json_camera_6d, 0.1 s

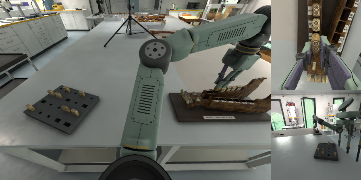R 404 -35 473, 0 73 69, 13 68 -72, 16. Base. Head -1 43. Camera 451, 0 -73 -68
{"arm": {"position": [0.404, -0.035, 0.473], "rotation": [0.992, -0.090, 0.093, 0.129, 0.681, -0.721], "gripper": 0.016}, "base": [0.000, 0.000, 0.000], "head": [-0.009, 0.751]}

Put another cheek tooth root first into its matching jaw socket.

{"arm": {"position": [0.404, -0.027, 0.481], "rotation": [0.992, -0.090, 0.094, 0.130, 0.680, -0.722], "gripper": 0.010}, "base": [0.000, 0.000, 0.000], "head": [-0.009, 0.750]}
